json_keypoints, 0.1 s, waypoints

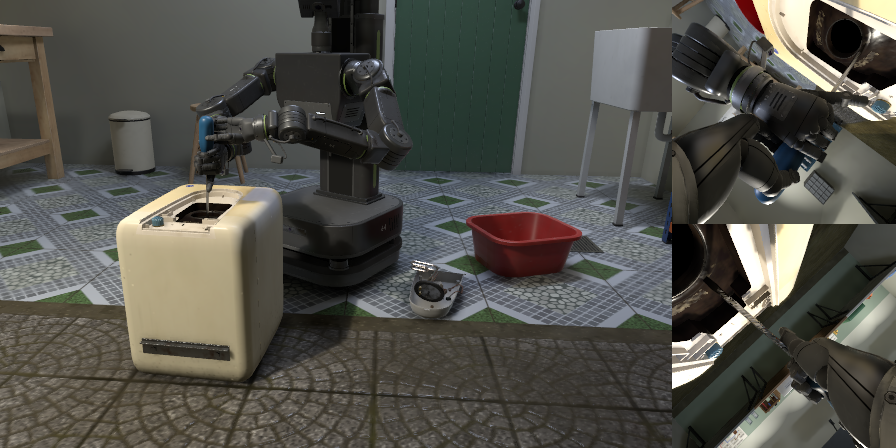R 697 108 505, 95 -32 -6, 31 94 -17, 0, tips 53 81 66, 19 39 47, 4 31 62, -9 29 61, -24 44 68. L 656 136 574, 95 -32 1, 31 93 21, 25, tips 11 -21 104, 15 -60 106, 3 -58 104, -11 -53 102, -23 -52 92. Base. Camera 1471 1119 779, -76 -57 -31, -60 80 0
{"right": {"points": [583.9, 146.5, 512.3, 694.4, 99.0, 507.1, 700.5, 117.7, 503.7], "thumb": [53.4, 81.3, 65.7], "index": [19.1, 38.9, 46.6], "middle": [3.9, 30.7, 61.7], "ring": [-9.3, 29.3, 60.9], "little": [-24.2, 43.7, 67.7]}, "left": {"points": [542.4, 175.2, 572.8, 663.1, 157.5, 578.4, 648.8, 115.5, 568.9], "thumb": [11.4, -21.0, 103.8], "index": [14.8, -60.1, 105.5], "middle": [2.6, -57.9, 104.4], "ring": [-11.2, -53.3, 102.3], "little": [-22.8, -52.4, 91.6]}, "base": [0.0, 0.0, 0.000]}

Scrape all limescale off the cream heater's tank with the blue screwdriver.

{"right": {"points": [552.7, 156.4, 510.3, 663.4, 109.2, 506.2, 669.5, 128.0, 502.9], "thumb": [53.4, 81.8, 66.0], "index": [19.3, 41.5, 46.4], "middle": [4.0, 31.4, 56.3], "ring": [-9.3, 29.3, 57.0], "little": [-24.3, 43.4, 67.2]}, "left": {"points": [517.6, 183.8, 573.4, 636.2, 159.8, 576.3, 626.8, 131.8, 569.4], "thumb": [10.5, -62.0, 81.8], "index": [16.2, -31.5, 94.9], "middle": [4.1, -46.5, 101.1], "ring": [-9.9, -48.4, 100.9]}, "base": [0.9, -0.2, 0.001]}
